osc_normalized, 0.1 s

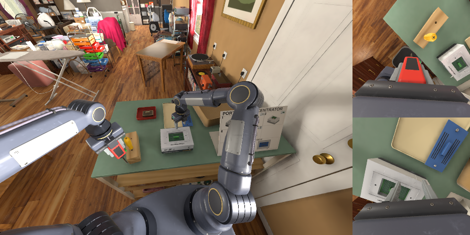R 521 -160 117, 0 0 -100, 39 -92 0, 57. L 331 176 276, 0 0 -100, 57 -82 0, 42. Base. Camera 41 -10 737, 65 -16 -74, -24 -97 0

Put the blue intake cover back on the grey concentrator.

[0.050, -0.041, -0.001, 0.000, 0.002, 0.112, -0.03, 0.000, 0.000, 0.000, 0.000, 0.000, 0.000, 0.48, 0.000, 0.000, 0.000]
